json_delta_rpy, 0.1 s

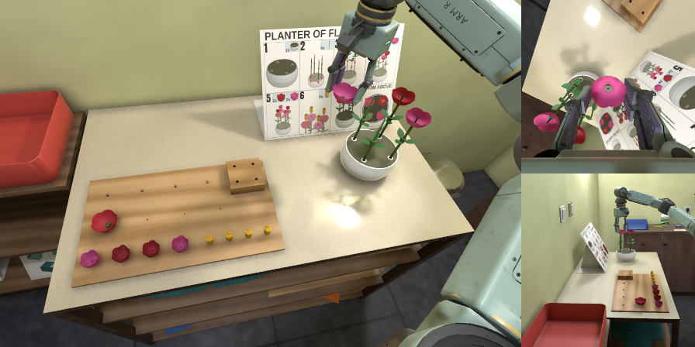R 757 57 260, -1 1 -100, 61 79 0, 51. Base. Camera 229 197 629, 59 3 -81, 13 -99 6

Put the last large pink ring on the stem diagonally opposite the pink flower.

{"arm": {"position": {"x": 13.1, "y": -20.8, "z": 2.8}, "grip": 0.38}}
